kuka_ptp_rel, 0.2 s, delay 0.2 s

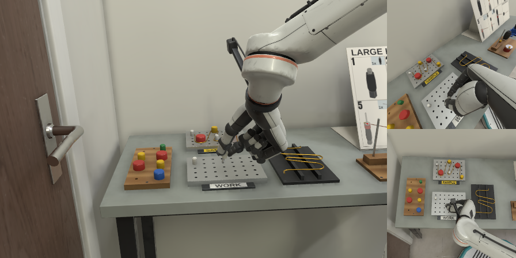R joints 2 -10 136 -59 50 149, 525 -134 889, 66 1 -75, -39 -85 -36, 0, tips 22 51 176, 23 80 178, 9 64 89, -14 61 80, -31 59 72. Torso joints 385. Camera 222 514 1196, 49 -80 -33, -86 -51 -3

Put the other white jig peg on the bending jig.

PTP_REL {A1 -0.08, A2 0.40, A3 0.24, A4 -0.40, A5 -0.45, A6 0.90}
GRIP(0.3)
